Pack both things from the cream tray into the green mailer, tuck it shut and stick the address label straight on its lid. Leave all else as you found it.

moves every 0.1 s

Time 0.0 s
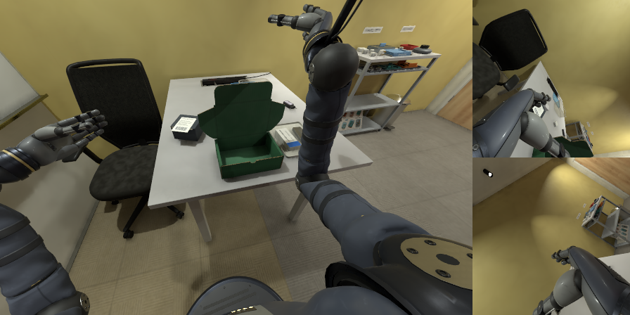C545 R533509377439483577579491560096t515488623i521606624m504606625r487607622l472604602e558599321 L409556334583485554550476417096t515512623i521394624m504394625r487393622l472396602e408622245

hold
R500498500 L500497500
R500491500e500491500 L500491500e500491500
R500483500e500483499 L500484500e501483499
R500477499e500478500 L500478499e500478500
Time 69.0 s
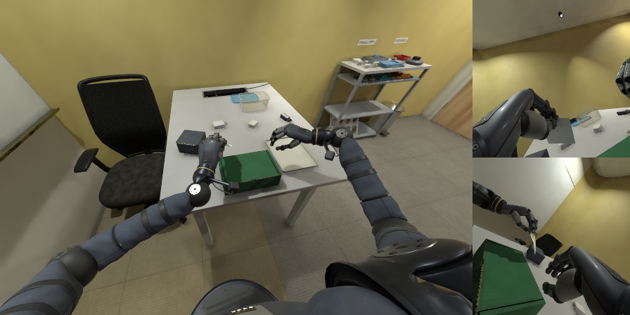C545 R540608372442579522426438528016t515531624i521562626m504563625r488563622l472565609e604611286 L490599363524544586506588453000t513456623i521448625m504442625r488446620l472447609e410609266

L549500485500492500500t505490496i498512495m500504498r500499501e547516511
L547501486500493500500t507490496e547513509
L541500487500494500500t505489496e542509506
L531500490500495500500r500501500e533505504
L521500493500497500500e522500505
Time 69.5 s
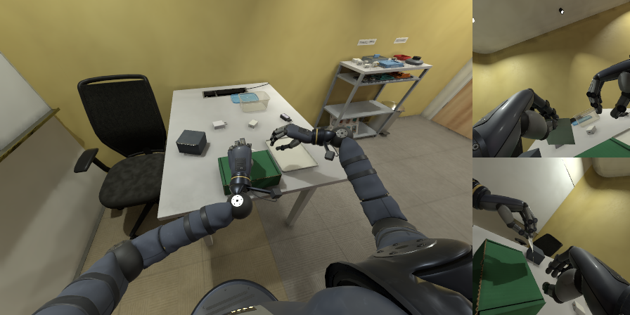C545 R540608372442579522426438528016t515531624i521562626m504563625r488563622l472565609e604611286 L511600356513544589511588454000t514457623i522449625m504442625r488446621l472447609e433615271

L512500496e511498505
L505500498e504498503
L501500499500500500500
hold
hold
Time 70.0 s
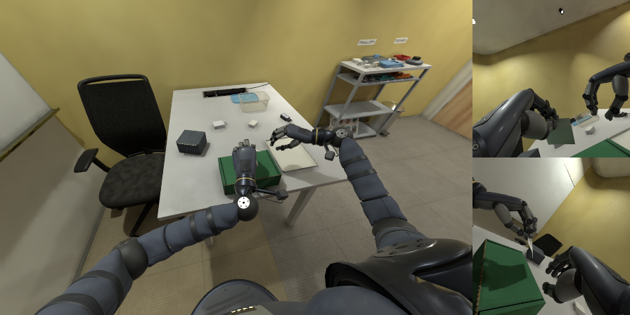C545 R540608372442579522426438528016t515531624i521562626m504563625r488563622l472565609e604611286 L514600356513544589511588454000t514457623i522449625m504442625r488446621l472447609e436614272

L500502500500499498500e502500501
L500505500501497495500t506488495i497512494e504499502
L501508500502495491500e507499502
L501511500503494488500e511499502
R500500500500499500500 L501514500503493487500e514500502
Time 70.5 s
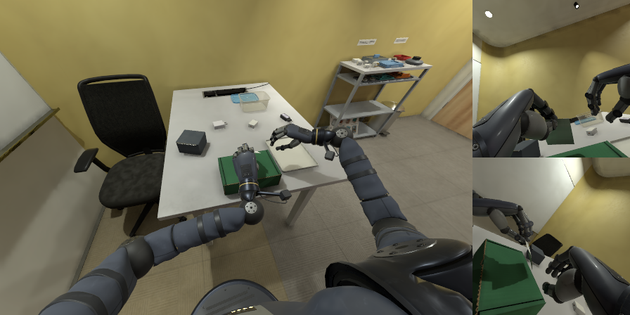C545 R540608372442579522426438528016t515531624i521562626m504563625r488563622l472565609e604611286 L514604356512539591528587459000t514458623i519449625m503443624r488446621l472447609e439614273

L501515500503493487500e517504498
R497502501500497500500 L501515498502494489500e516507494
R494503502500494500500 L501515496499495493500
R490505504500492500500 L501514495496498496500
R486508506500491500500 L501515493493499497500
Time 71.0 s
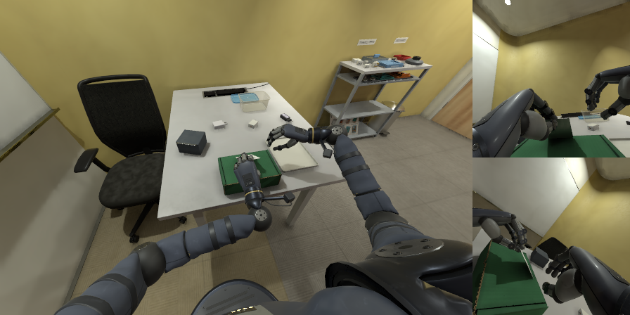C545 R537609373440579516424438520016t515531624i521562626m504563625r488563622l472565609e602610290 L515612354510539592544581461000t514458623i519449625m503443624r488446621l472447609e446617270

R482511507500493500500 L502516492492500498500
R481512508500496500500 L502516493492500498500
R485510507 L501512495494500499500
R490506505 L501508497496500499500
R495502502
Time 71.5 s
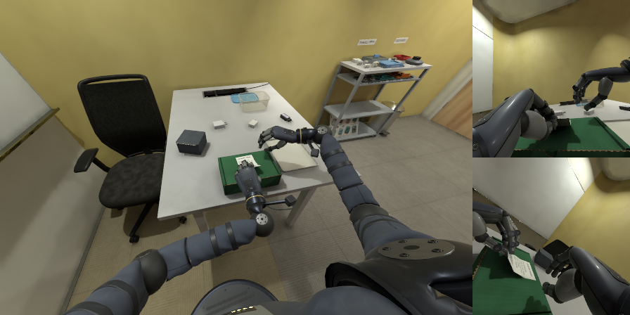C545 R529614377439579512423438516016t515531624i521562626m504563625r488563622l472565609e595611296 L516619351511548587547574452000t514457623i519448625m503443624r488446621l472447609e447620267

L500502499499500500500t507487495i501513494r500501500
Lt508485494i501515493
R500500500 Lt508482493i501516493m501504498r500502499
R499500500 Lt508481492i501517492m501505498r500503499
R495501499 L499501500i501517492
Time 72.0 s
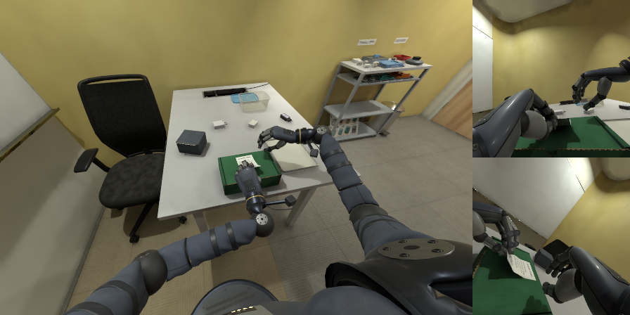C545 R529614377439579513423438516016t515531624i521562626m504563625r488563622l472565609e594612296 L516619351511549587547574452000t514457623i518448625m504443624r487446621l472447609e447620267

R489501497
R481502495 L498501500500501500500
R474502494 L498501500500502500500
R470503493 L497500499
R470504493 L497500499499501500500
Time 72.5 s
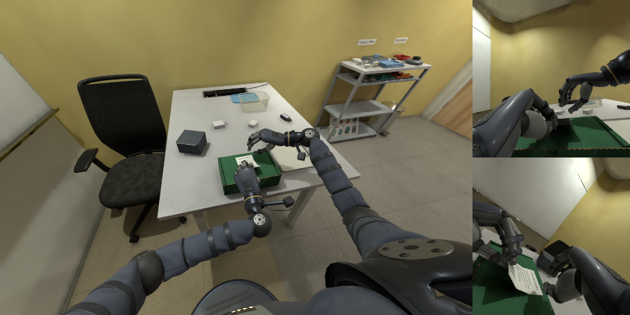C545 R516616373440579513423438516016t515531624i521562626m504563625r488563622l472565609e590614296 L515619351513549586546574451000t514457623i519449625m504443624r487447621l472447609e445620266

R474506494
R480508495 L499500500500501500500t506488495i500513494m500502499
R487510496 Lt506486494i500514493m500503498
R494511498 Lt506483493i500516492r501503499
R498511500 L499501500t507480491i502517492m500504498
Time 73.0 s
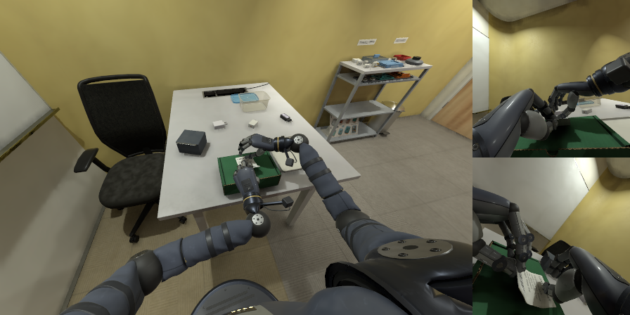C545 R508621371439579513423438516016t515532624i521562626m504563625r488563622l472565609e586618295 L515619351514549586545574450000t515458623i521449625m504443624r488448621l472447609e444620266

R500510500
R500508500 Lt504482493i497514494m500503499
R500507500 Lt503489496i500510496m500502499r500501499
R499506500t499494502 Lt502496499i502504499m500501500r500501500
Lt502501500i503500500m500499500r500499500l500499500
